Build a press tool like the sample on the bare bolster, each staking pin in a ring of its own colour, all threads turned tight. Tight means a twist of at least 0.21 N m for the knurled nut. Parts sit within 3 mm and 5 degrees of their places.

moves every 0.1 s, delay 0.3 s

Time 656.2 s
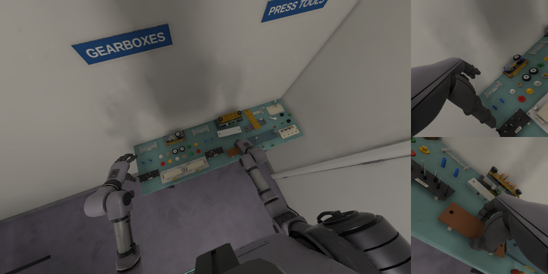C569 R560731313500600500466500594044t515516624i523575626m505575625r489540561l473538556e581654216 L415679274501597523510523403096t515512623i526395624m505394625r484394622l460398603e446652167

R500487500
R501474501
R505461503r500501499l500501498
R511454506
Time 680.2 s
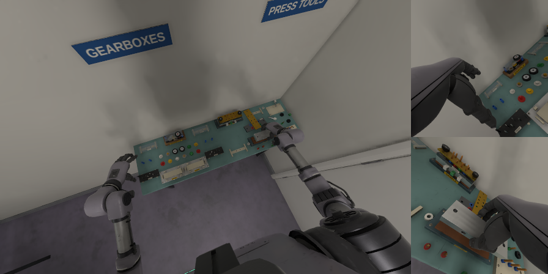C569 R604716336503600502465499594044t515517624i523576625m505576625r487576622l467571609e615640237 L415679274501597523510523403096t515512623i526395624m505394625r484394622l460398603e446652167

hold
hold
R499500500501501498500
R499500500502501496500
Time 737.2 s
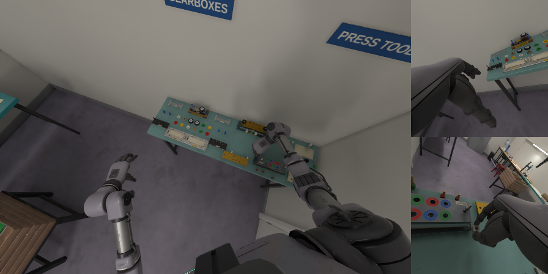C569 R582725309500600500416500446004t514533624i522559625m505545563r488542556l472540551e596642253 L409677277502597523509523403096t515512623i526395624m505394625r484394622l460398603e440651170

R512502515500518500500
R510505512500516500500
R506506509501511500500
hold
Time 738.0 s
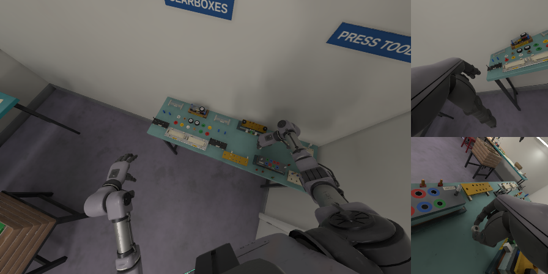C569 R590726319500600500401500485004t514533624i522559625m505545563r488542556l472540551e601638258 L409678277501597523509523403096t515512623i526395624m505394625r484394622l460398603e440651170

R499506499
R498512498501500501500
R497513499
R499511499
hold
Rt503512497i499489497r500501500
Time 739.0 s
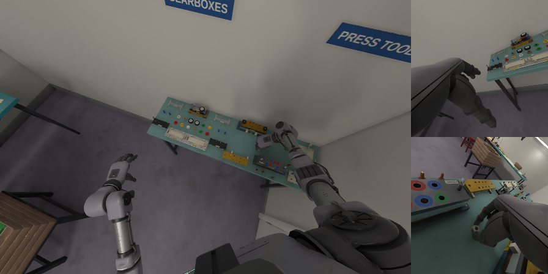C569 R589732319499600501401499485004t514533624i522560626m505545563r488542556l472540551e597639261 L409678277501597523509523403096t515512623i526395624m505394625r484394622l460398603e440651170

Rt500499500i500500499
Ri500501500
Ri500501500
Rt500500499i500502500
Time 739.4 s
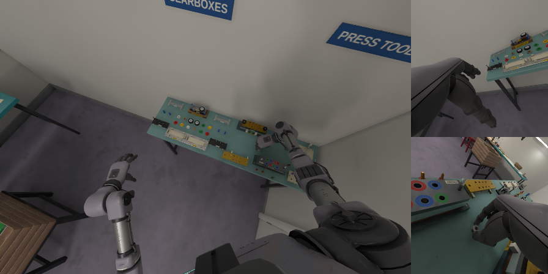C569 R589732319499600501401499485005t514533624i522560626m505545563r488543556l472540551e597639261 L409678277501597523509523403096t515512623i526395624m505394625r484394622l460398603e440651170

Rt500497499i500504500
Ri500505500
hold
Rt500500501i500504501
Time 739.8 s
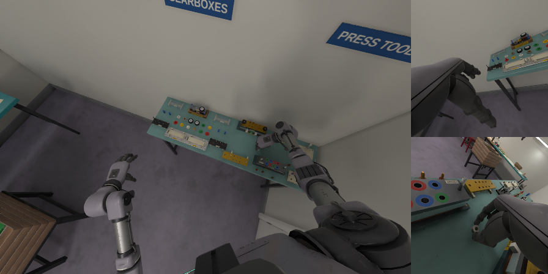C569 R589732319499600501401499485007t514531624i522561626m505545563r488543556l472540551e597639261 L409678277501597523509523403096t515512623i526395624m505394625r484394622l460398603e440651170

R500499500
R500493500
R500488500i500501500m500500501r500499500
R500490500t501500500i500499500m500499505r500498504l500499504
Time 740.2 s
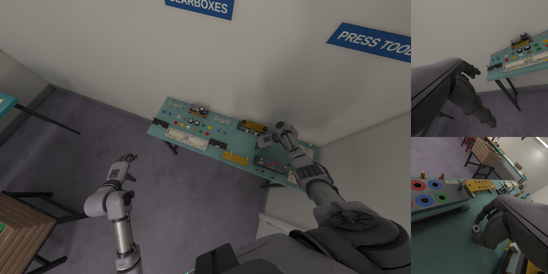C569 R589732319499600501401499485011t514529624i522565626m505545563r488543556l472540551e597639261 L409678277501597523509523403096t515512623i526395624m505394625r484394622l460398603e440651170

R500496500i500498499m500500506r500499505
R499500500500500501500m500500506r500499505l500499505
R500500500m500500506r500499505l500499504
Rr500499505l500499504
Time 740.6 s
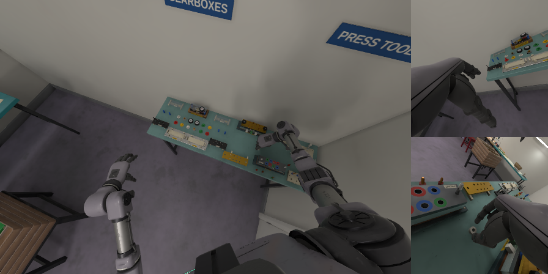C569 R589728318500600501401500485011t514529624i522566626m505544566r488541558l473539553e600639258 L409678277502597523509523403096t515512623i526395624m505394625r484394622l460398603e440651170

Rt500499500m500500503
hold
R502497500500503500500
R506492501500508500500
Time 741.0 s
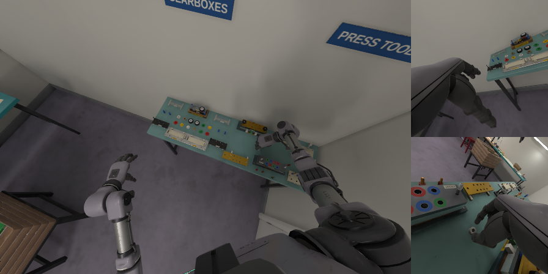C569 R589728318499600501401499485010t515529624i522565625m505544573r489540565l473538559e600638258 L409678277501597523509523403096t515512623i526395624m505394625r484394622l460398603e440651170

R511491502499513499500t500499500i500501500
R514494502498517500500
R515498503498520500500
R516500503499520500500t501500500
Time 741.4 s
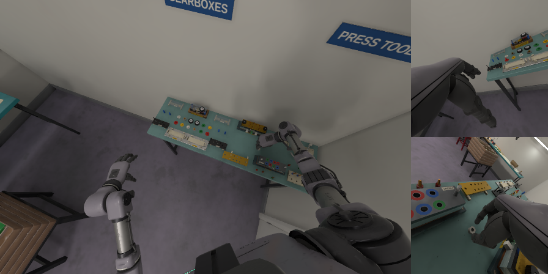C569 R591726319499600501400499492011t514528624i522565625m505544574r489540566l473538559e602638256 L409678277502597523509523403096t515512623i526395624m505394625r484394622l460398603e440651170

R516501502499520500500
R515500502499520500500
R515500502499521500500
R516500502499520500500
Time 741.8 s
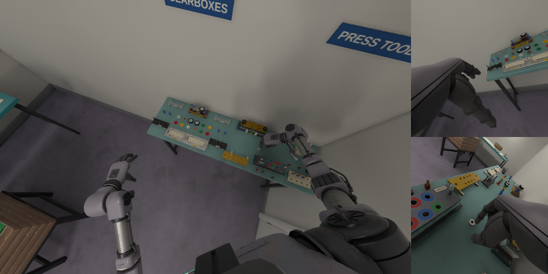C569 R597725320499600498402500519012t515528624i522566625m505544574r489540566l473538559e609635252 L409678277502597523509523403096t515512623i526395624m505394625r484394622l460398603e440651170

R516501502499520500500
R515501503499520501500
R515501503499520501500
R516500502498520501500
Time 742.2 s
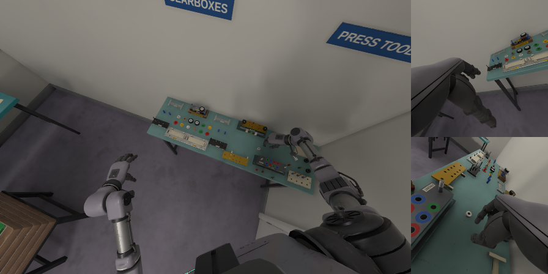C569 R603725321499600497411500547012t515528624i522566625m505544574r489540566l473538559e614633248 L409678277502597523509523403096t515512623i526395624m505394625r484394622l460398603e440651170

R516500502499520500500
R516500502499521500500
R515501502499520501500
R515501503499520501500
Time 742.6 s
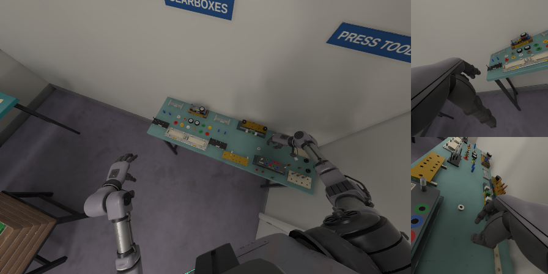C569 R610726321496600495429501570012t515528624i522566625m505544574r489540566l473538559e617631245 L409678277502597523509523403096t515512623i526395624m505394625r484394622l460398603e440651170

R516501503499520501500
R516500502499520501500
R516500502499520501500
R516500502500520501500
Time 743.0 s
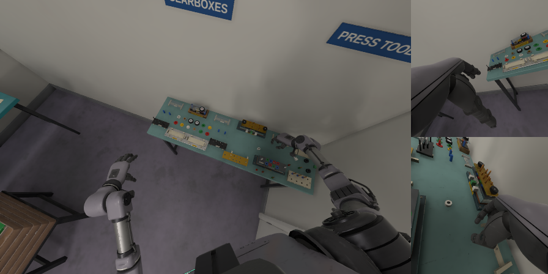C569 R616726323493600495452501588012t515528624i522566625m505544574r489540566l473538559e620629241 L409678277502597523509523403096t515512623i526395624m505394625r484394622l460398603e440651170

R515501502500520501500
R515501501499520501500
R516501502499521501500
R516500502500521501500
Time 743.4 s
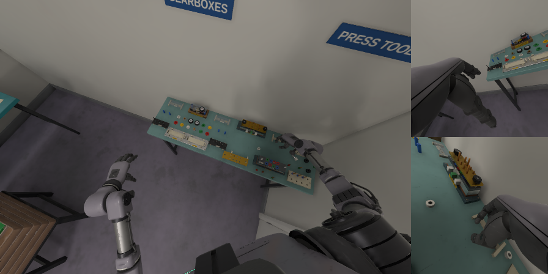C569 R622726323490599496478502598012t515528624i522566625m505544574r489540566l473538559e620629238 L409678277502597523509523403096t515512623i526395624m505394625r484394622l460398603e440651170

R516501502500521502500
R515501502500520502500
R515501503500520501500
R516501502500521501500
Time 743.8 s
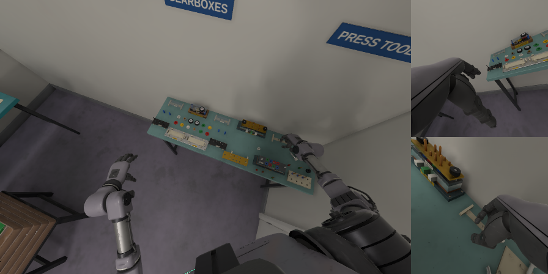C569 R629726324487599498507503600012t515528624i522566625m505544574r489540566l473538559e619631236 L409678277501597523509523403096t515512623i526395624m505394625r484394622l460398603e440651170

R516501501501521501500
R516500502501521501500
R516500502501521501500
R515501502501520502500
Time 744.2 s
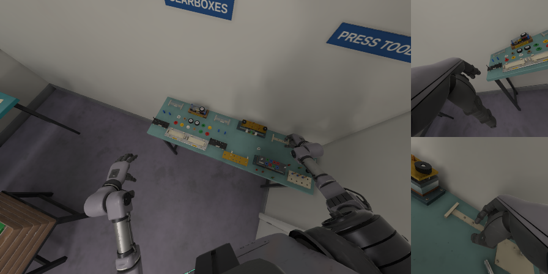C569 R635726325485599502535504594012t515528624i522566625m505544574r489540566l473538559e617633235 L409678277501597523509523403096t515512623i526395624m505394625r484394622l460398603e440651170

R515501502501520502500
R515500502501521501500
R515500502501520501500
R515501502501520501500
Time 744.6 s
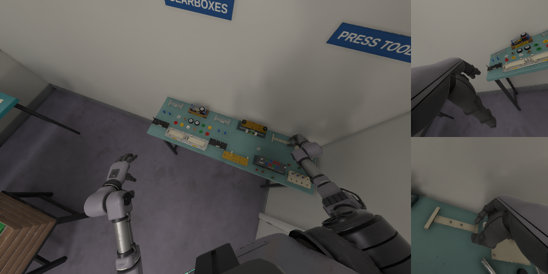C569 R642726326484598507560504580012t515528624i522566625m505544574r489540566l473538559e615635236 L409678277501597523509523403096t515512623i526395624m505394625r484394622l460398603e440651170

R515500502501520501500
R515500502501520501500
R512500501501516501500
hold
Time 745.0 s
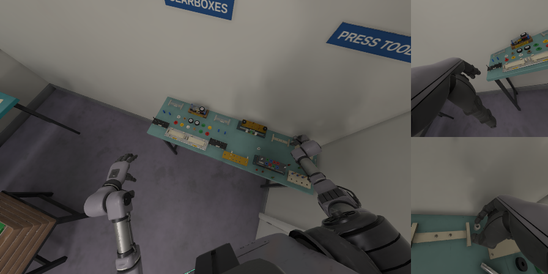C569 R648726327485598513580504560012t515528624i522566625m505544574r489540566l473538559e612636239 L409678277501597523509523403096t515512623i526395624m505394625r484394622l460398603e440651170

R501500500500502500500
hold
hold
R499508502499500500500
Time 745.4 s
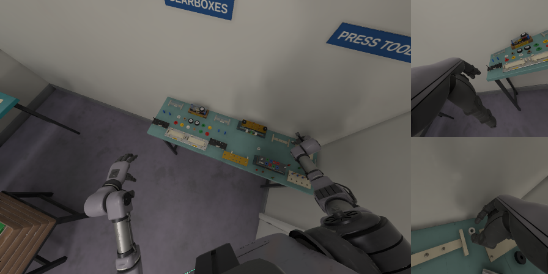C569 R652726327487598517590504544012t515528624i522566625m505544574r489540566l473538559e611637242 L409678277501597523509523403096t515512623i526395624m505394625r484394622l460398603e440651170

R499515503
R498516503
R499513501
hold
hold
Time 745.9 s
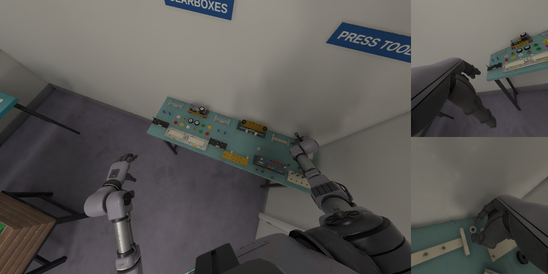C569 R651729328487598516590505544012t515528624i522566625m505544574r489540566l473538559e607638245 L409678277501597523509523403096t515512623i526395624m505394625r484394622l460398603e440651170

hold
R499503499t500504500i500499501
Rt500505500i500498501
Ri500497501
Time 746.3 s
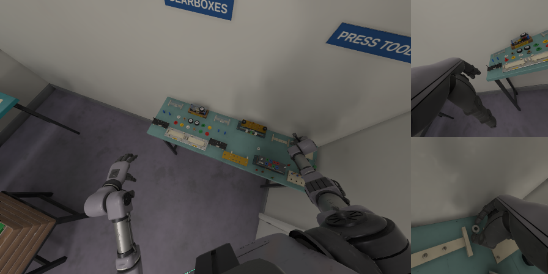C569 R651732329487598516589505544012t515527624i522564625m505544574r489540566l473538559e604639249 L409678277502597523509523403096t515512623i526395624m505394625r484394622l460398603e440651170

Rt500505500i500496500
Rt500502500i500495500
Rt500503499i500496499
Rt501508497i500492497m500500498r500500498l500500498
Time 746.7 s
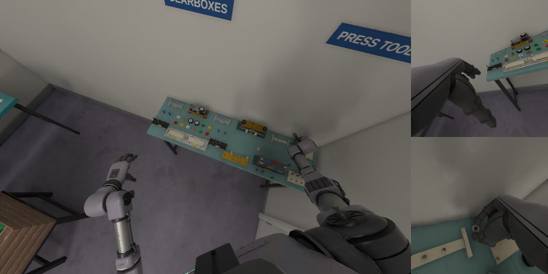C569 R652732329487598516590504544007t515531624i522561626m505544574r489540566l473538559e604639249 L410678277502597523509523403096t515512623i526395624m505394625r484394622l460398603e440651169

Rt501512496i499489495m500500497r500500497
Rt501510497i499489496m500500497r500500497l500500497
Rt502510497m500500497r500500497
Rm500500497r500500497l500500498
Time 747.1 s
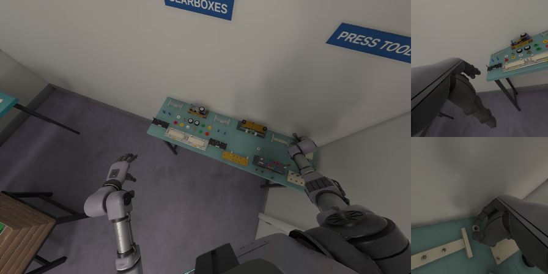C569 R652732329487598516590504544004t515533624i522560625m505544573r489540565l473538558e604639249 L409678278502597523509523403096t515512623i526395624m505394625r484394622l460398603e440651169

Rm500500497r500500497l500500498
hold
R497498497m500500497r500501497l500501498
R496489497
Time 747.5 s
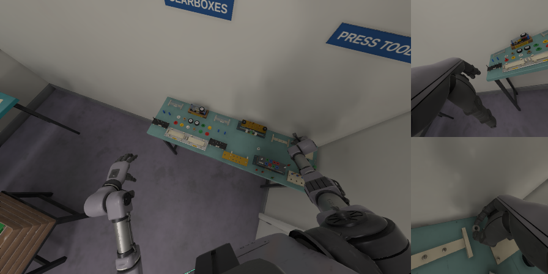C569 R652732329487598516590504544004t514534624i522560625m505544569r489540561l473538556e604639249 L409678278502597523509523403096t515512623i526395624m505394625r484394622l460398603e440651169

R488484492500496500500t503508498i499490497m500500497r500501498l500501498
R475487484500490500500t503504499i500494498r500501499l500501498
R463495474500485500500t503505499i500493498m500501499
R457498471500483501500t502507498i499491497m500501499l500501499
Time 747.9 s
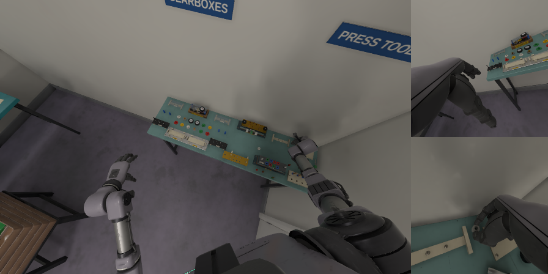C569 R650729328487598516589505544004t514534624i522560625m505544565r488541557l473539553e607639246 L409677277501597523509523403096t515512623i526395624m505394625r484394622l460398603e440651170

R458497472500483501500t501509498
R458497474500484501500t501511497i499490496r500501499
R463499476500486501500i499489496
R473503482500489501500m500500499
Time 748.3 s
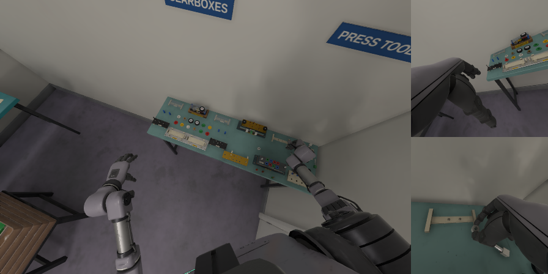C569 R636727318485598513579504561005t515532624i522560625m505545564r488542557l472540551e613636229 L409677277502597523509523403096t515512623i526395624m505394625r484394622l460398603e440651170

R486504491500493500500t503511497
R494503497t503509497i499491497
Rt503505499i500495499
R500500500500500501500t502504499i499496499m500499502r500499502l500500501
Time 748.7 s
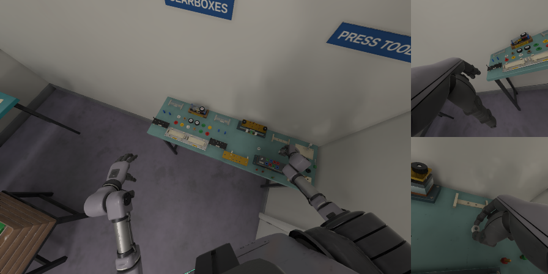C569 R623727310482598510567504574004t514533624i522559625m505545563r488543556l472540551e615635217 L409678277501597523509523403096t515512623i526395624m505394625r484394622l460398603e440651170

Rm500499503
Rr500499502l500499502
R501503500m500500502r500499502
R501509499501500499500
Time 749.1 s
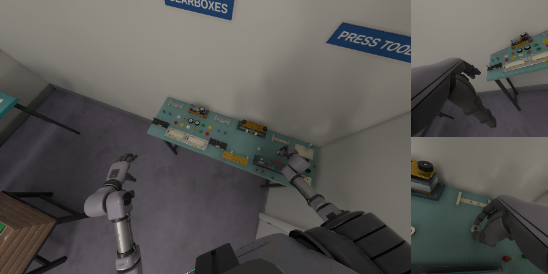C569 R622727309482598510566505575005t515532624i522560626m505544564r488543557l472540552e614635217 L409678277501597523509523403096t515512623i526395624m505394625r484394622l460398603e440651170

R501512499
R499512499
R500508501
R500504500
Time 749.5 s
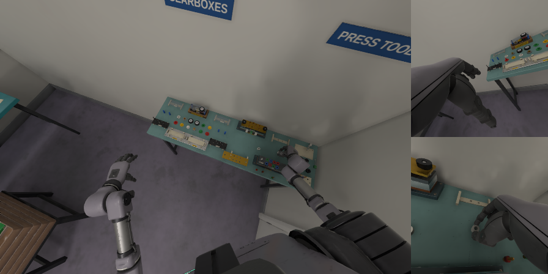C569 R622729309482598510566504575005t515532624i522560626m505544566r488541559l473539553e613636217 L409678277501597523509523403096t515512623i526395624m505394625r484394622l460398603e440651170

hold
Rt501506498i500494498
Rt501505499i500495499
Rt501502499i500498499
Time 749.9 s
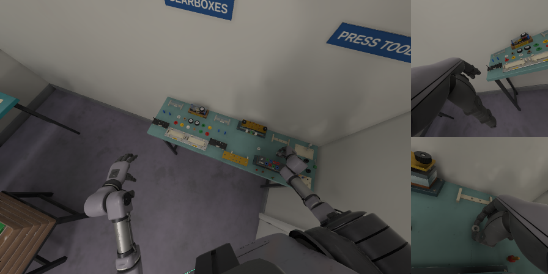C569 R622732309482598511566503575005t515532624i522560625m505544566r488541559l473539553e610638218 L409678277501597523509523403096t515512623i526395624m505394625r484394622l460398603e440651170

Rt500499500i500501500
R500501500
Rt500499500i500501500
Ri500502500
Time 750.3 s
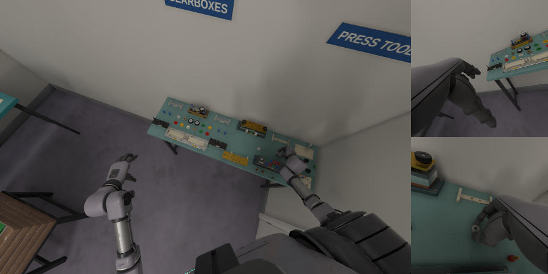C569 R622732309482598511566503575006t515532624i522560625m505544566r488541559l473539553e610638218 L409678277501597523509523403096t515512623i526395624m505394625r484394622l460398603e440651170

Rt500499500
Rt500498500i500503500
Rt500497500i500503500
R500497500i500503501
